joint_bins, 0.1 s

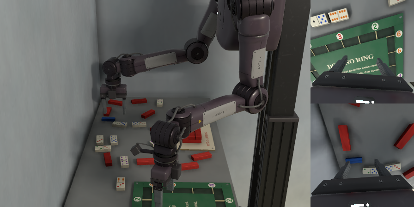R joints 21 -4 -3 61 21 -82 76, 545 -199 48, -1 0 -100, -100 5 1, 75. L joints -7 -5 34 100 27 -91 99, 323 439 75, 0 0 -100, -34 -94 0, 90. Torso joints 860. Base. Camera 330 1409 813, 2 -91 -41, -100 -2 0

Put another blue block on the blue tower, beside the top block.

137 127 131 115 127 132 130 173 128 128 128 128 128 128 128 208 128 128 128 128
